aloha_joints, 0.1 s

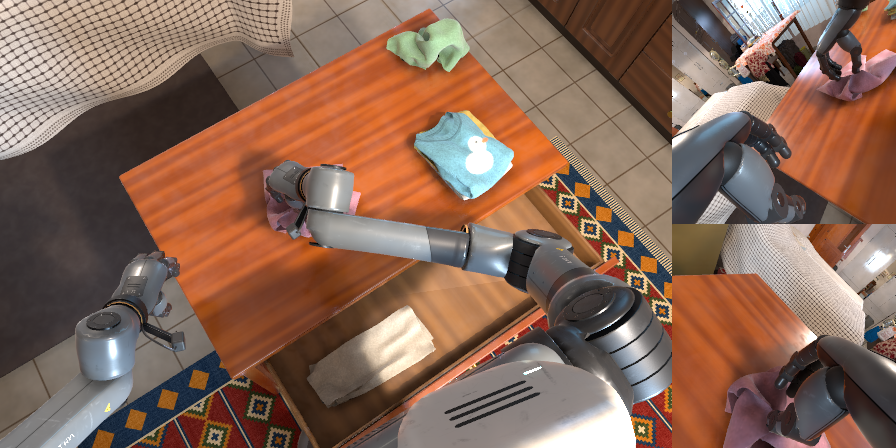R joints 23 26 -47 96 12 -62 40, 577 -59 819, 0 -1 -100, 96 29 -1, 26, tips 17 26 123, 25 68 125, 6 68 124, -14 68 121. L joints 77 86 -120 120 -4 -15 94, 505 216 895, 8 -4 -100, -86 51 -9, 45, tips 17 -16 123, 26 -78 125, 6 -78 125, -15 -78 121. Torso joints 693. Base. Camera 144 73 1834, 32 -17 -93, -50 -86 -1
[1.343, 1.509, -2.087, 2.095, -0.066, -0.266, 1.637, 0.47, 0.017, -0.016, 0.123, 0.026, -0.078, 0.125, 0.006, -0.078, 0.125, -0.015, -0.078, 0.121, 0.404, 0.458, -0.817, 1.680, 0.206, -1.090, 0.691, 0.27, 0.017, 0.026, 0.123, 0.025, 0.068, 0.125, 0.006, 0.068, 0.124, -0.014, 0.068, 0.121, 0.693, 0.000, 0.000, 0.000]

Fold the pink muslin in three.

[1.352, 1.474, -2.091, 2.098, -0.049, -0.288, 1.630, 0.46, 0.017, -0.015, 0.123, 0.026, -0.077, 0.125, 0.006, -0.077, 0.125, -0.015, -0.078, 0.121, 0.396, 0.464, -0.801, 1.713, 0.195, -1.128, 0.713, 0.31, 0.017, 0.024, 0.123, 0.025, 0.069, 0.125, 0.006, 0.070, 0.124, -0.014, 0.070, 0.121, 0.693, 0.000, 0.000, 0.000]
